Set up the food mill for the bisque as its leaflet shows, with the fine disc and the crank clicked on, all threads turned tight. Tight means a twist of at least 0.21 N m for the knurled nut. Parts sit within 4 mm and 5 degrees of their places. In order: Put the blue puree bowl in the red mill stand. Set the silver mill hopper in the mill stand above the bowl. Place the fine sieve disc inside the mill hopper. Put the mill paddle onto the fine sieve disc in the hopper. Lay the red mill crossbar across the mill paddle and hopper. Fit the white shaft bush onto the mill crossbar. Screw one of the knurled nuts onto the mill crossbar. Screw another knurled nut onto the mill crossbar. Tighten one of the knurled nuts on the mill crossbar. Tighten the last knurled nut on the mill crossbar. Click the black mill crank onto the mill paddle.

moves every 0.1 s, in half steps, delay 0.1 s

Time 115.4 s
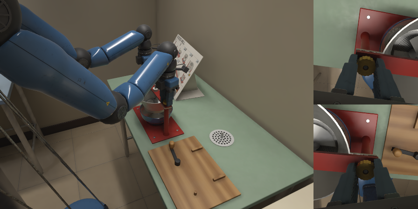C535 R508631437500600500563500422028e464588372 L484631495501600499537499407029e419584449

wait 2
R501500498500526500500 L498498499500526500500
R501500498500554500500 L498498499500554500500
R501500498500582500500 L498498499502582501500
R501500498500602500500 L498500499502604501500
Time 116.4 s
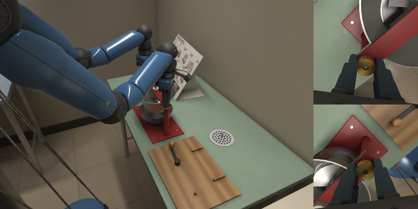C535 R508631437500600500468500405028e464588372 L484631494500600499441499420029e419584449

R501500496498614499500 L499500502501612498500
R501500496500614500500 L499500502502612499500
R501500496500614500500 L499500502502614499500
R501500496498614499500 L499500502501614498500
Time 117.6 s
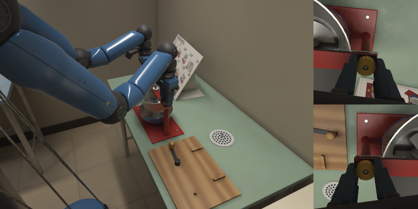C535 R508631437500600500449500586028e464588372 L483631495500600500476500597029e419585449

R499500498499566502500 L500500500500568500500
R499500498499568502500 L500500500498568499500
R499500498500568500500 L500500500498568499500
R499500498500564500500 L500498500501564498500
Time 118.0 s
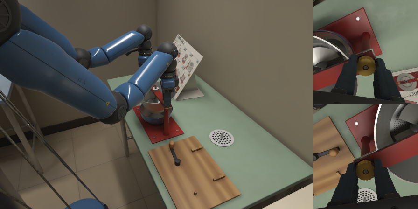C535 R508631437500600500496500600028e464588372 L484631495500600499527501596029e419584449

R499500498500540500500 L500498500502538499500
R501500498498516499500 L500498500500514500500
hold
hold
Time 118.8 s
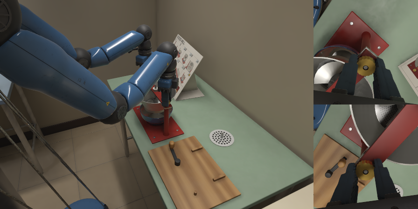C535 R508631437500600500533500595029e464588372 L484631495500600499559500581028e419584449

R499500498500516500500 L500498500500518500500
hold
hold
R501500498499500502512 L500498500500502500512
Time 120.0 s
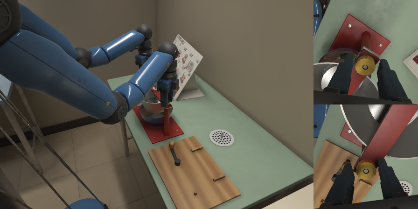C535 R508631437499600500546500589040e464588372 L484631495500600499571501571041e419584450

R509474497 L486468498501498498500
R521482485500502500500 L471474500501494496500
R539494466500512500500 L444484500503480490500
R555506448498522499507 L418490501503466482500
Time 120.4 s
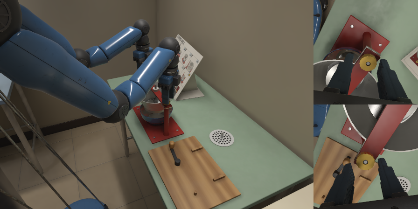C535 R510626435499600500547500588040e466587372 L480625495502600500569499572041e417586449

R555522427498534499500 L404496499506454473500
R544538409501542498500 L399496497506448464500
R517552401501546498500 L393496489502446465500
R494560402500548500500 L391498480496444472500
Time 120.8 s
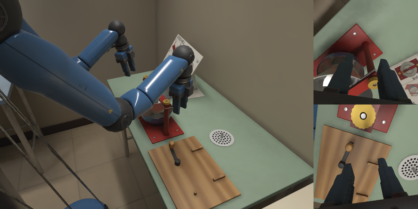C535 R521630423499600500563501577040e468590363 L464624495517598506546487588041e396598439

R480568406500546500500 L394504462486444483500
R476574413498546499500 L401510447479446494500
R481578430498544499500 L416518439479450500500
R491578447500538500500 L433524438480454503500
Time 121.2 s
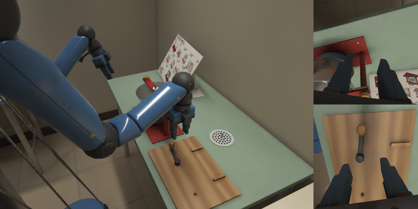C535 R518646399499600500589501546047e458599348 L437624487531594511497490599041e377604422

R497564468500528500500 L452522452486466504500
R500542487498518499500 L469516472493478502500
R501522498 L484508489
R499506502500502500500 L494502498500498500500
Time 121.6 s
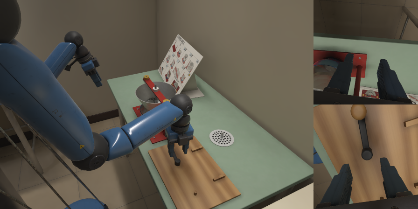C535 R517660391499600500597501524047e454601343 L425628476527596509470499595041e368604410

hold
hold
R502514501
R503530503 L500500500
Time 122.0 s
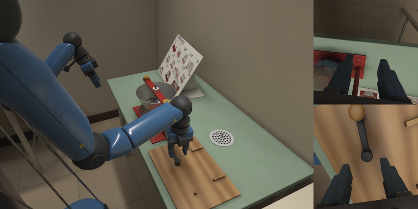C535 R517661391499600500597501523047e454601343 L425628476527596509469499595041e368604409

R503542505
R501550504502498499500
R501546502
R500534500500500500460
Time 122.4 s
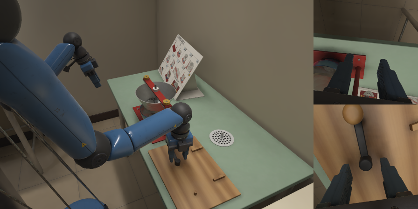C535 R518670392500600500597500524047e455601344 L425629476527596509469499595041e368604409

R500520500500500500460
R498512499500500500460
R500504500501500498460
R500500500501500498469
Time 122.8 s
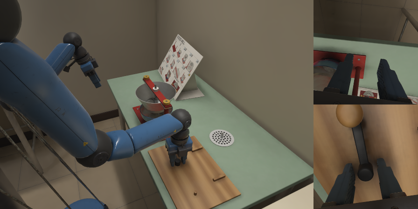C535 R518676392499600500597501524031e456600345 L425628476527596509469499595041e368604409

hold
hold
hold
hold
R500482500
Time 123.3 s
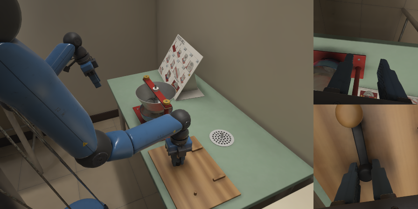C535 R518676392500600500597500524022e455600344 L425629476527596509469499595041e368604409

R499462502500498500500
R499438510500486500500
R501422519499472502500
R503422526499458502500
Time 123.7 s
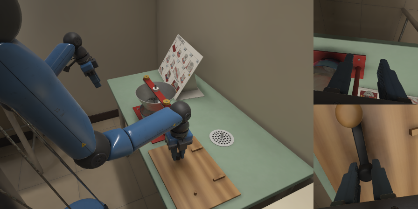C535 R518666393500600500595499531022e455601344 L425628476527596509469499595041e368604409

R506432529500448500500
R507442531500444500500
R509446532500444500500
R510448530499442502500
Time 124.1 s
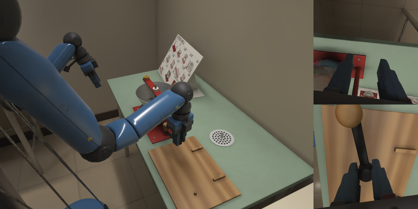C535 R519651400500600500575500566022e458599348 L425629476527596509469499595041e368604409

R509448532499442502500
R511450534502444501500
R512452535502444501500
R512452537500442500500
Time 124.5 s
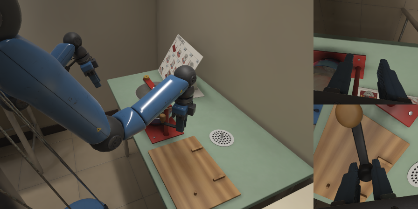C535 R521640407499600501539499592022e463596354 L425629476527596509469499595041e368604409

R511454541500442500500
R508456544500444500500
R503458545500444500500
R496464549500442500500
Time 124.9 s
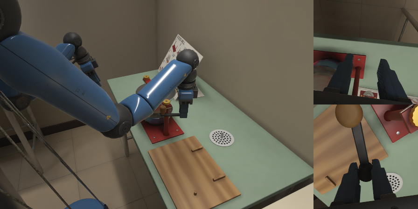C535 R524629417499600500496500600022e468591361 L425629476527596509469499595041e368604409

R491468552502442501500
R486474552502442501500
R482478553500444500500
R476482553500444500500
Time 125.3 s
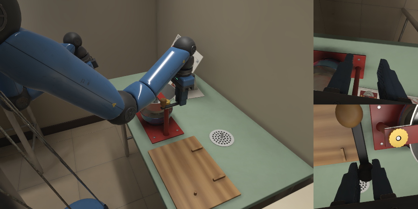C535 R521623428499600500453499588022e471586369 L425629476527596509469499595041e368604409

R471486554500442500500
R469490553502442501500
R468492551502444501500
R466494550500444500500
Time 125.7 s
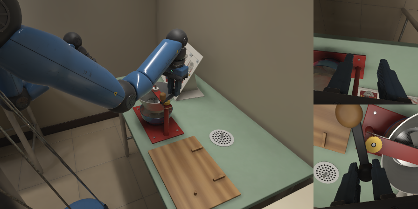C535 R515620440499600500419499559022e470582377 L425629476527596509469499595041e368604409

R464496550500442500500
R464496550502442499500
R463498547502444501500
R461500547500444500500
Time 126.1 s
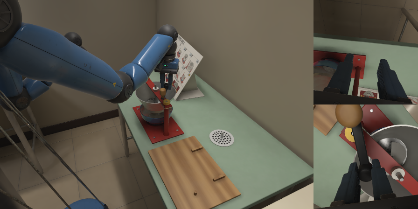C535 R507620452499600500402499518022e468578383 L425629476527596509469499595041e368604409

R461502547500444500500
R464502544502446501500
R467504540502452501500
R475504528500464500500
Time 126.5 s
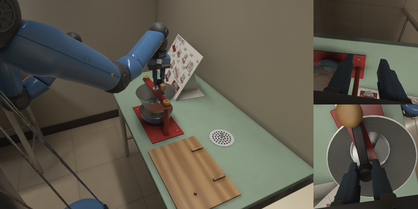C535 R499620462499600500403499476022e465573390 L425629476527596509469499595041e368604409

R485504516500476500500
R493502508
R498502501
R501500498500500500500
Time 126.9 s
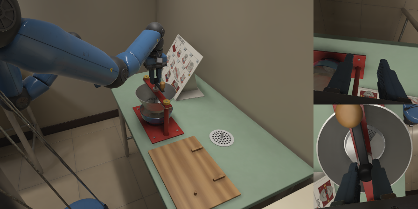C535 R496621465499600500408499462022e464571393 L425629476527596509469499595041e368604409

hold
hold
R500504500
R499508502
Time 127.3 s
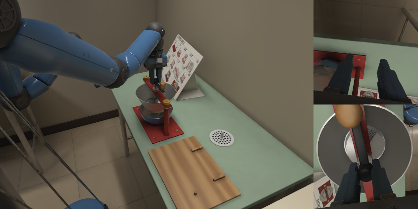C535 R496622465499600500408499462022e464571393 L425629476527596509469499595041e368604409

R500510500
R500510500
R500510500
R500510500
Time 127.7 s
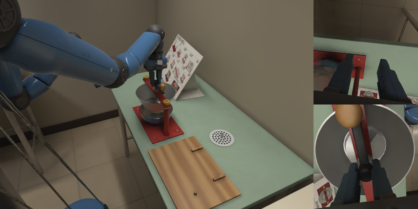C535 R496624466499600500408499462022e464571393 L425629476527596509469499595041e368604409

R500510500
R500510500
R500510500
R501510498
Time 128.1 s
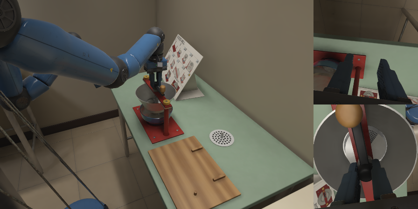C535 R496626466499600500408499462022e464571393 L425629476527596509469499595041e368604409

R499506498
R499506498500500500500
hold
hold
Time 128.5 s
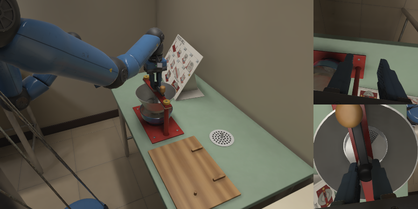C535 R496627466500600500408500462022e464571393 L425628476527596509469499595041e368604409

R500512500
R498518499
R499526498
R499530498
R501532498
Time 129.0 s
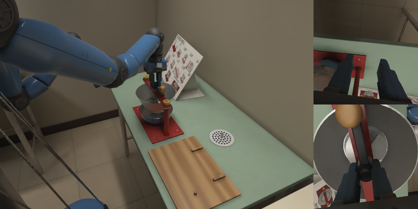C535 R496627466500600500408500462022e464570393 L424628476528596510470499595041e368604409

hold
hold
R501518498500500500500
R501508498
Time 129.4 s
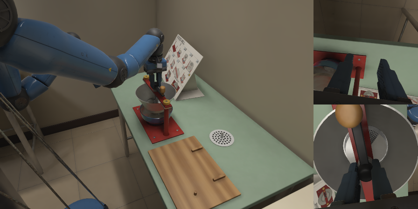C535 R496627466500600500408500462022e464570393 L424628475528596510469499595041e368604409

R502498499500500500500
R502490499
R500488500501500498500
hold
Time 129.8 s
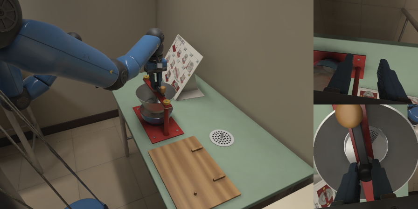C535 R496627466500600501408500462022e463572392 L425629476527596509469500595041e368604409

hold
hold
hold
R500504500
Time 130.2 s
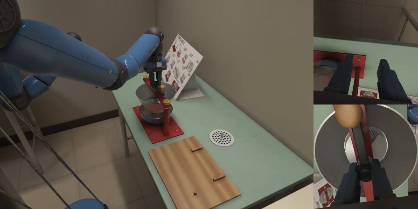C535 R496626465501600501408501462022e463572392 L425628476527596509469499595041e368604409

R500508500500500500520
hold
hold
R501500498
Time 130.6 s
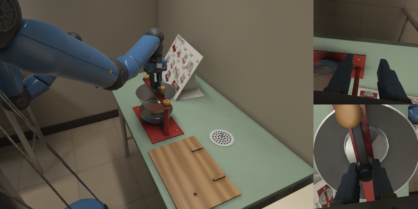C535 R496627466501600501408501462031e463572392 L425629476527596509469499595041e368604409

R501498498
R500484500
R501466498
R506446487502502501500
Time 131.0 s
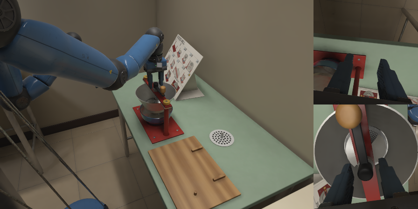C535 R496625465501600501408501462042e463572392 L425629476527596509469499595041e368604409

R515434471506506502500
R529440446513516500500
R541458420521526498500
R539486403528532496500
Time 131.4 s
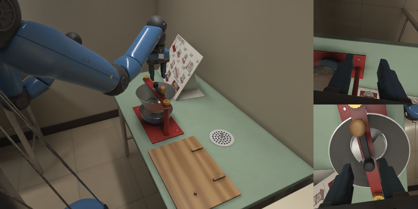C535 R500612459501600506405503468042e464576387 L425629476527596509469500595041e368604409

R533510395533534495500
R524524390535536496500
R514528389532536497500
R508526390528534498500
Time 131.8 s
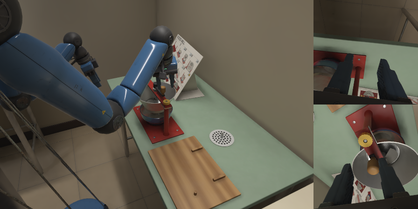C535 R507612437509595529401511494042e460594363 L425629476527596509470499595041e368604409

R506524389525534501500
R507522387519534506500 L500500500
R508520383512532508500
R508520381508532509500
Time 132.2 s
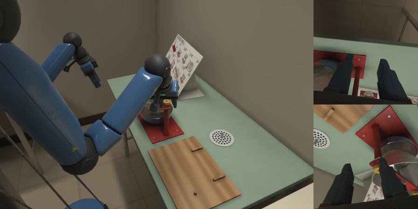C535 R509618411518588544403508523042e446603338 L425628476527596509470499595041e368604409

R509520386506532508500
R509520392505532506500
R510518403503528503500
R509516429502520501500
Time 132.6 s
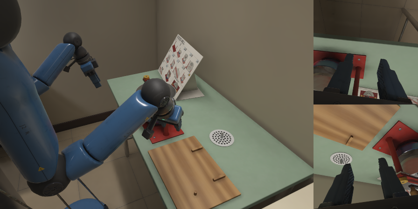C535 R511622386524586544411501546042e432604327 L425628476527596509470499595041e368604409

R507512456500514500500
R506508479
hold
hold
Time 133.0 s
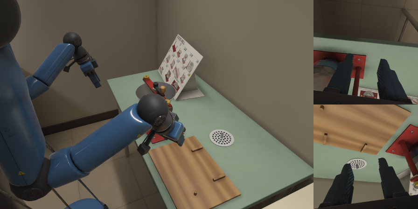C535 R512624375528586543417500556042e426604325 L425628476527596509469499595041e368604409

hold
hold
hold
hold
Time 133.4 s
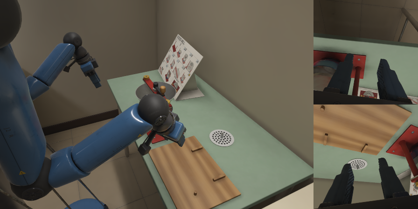C535 R512624375528586542417500556042e426604325 L425629476527596509469499595041e368604409

hold
hold
hold
hold
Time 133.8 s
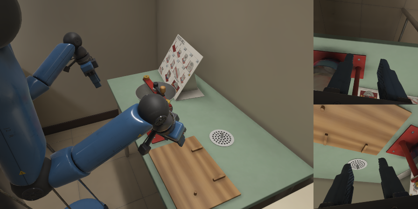C535 R512624375528586542417500556042e426604325 L425629476527596509469499595041e368604409

hold
hold
hold
hold
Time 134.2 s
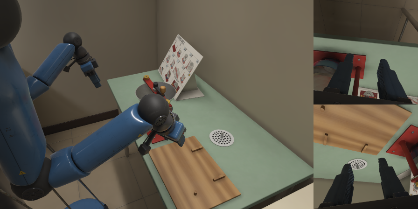C535 R512624375528586542417500556042e426604325 L425629476527596509469499595041e368604409

done
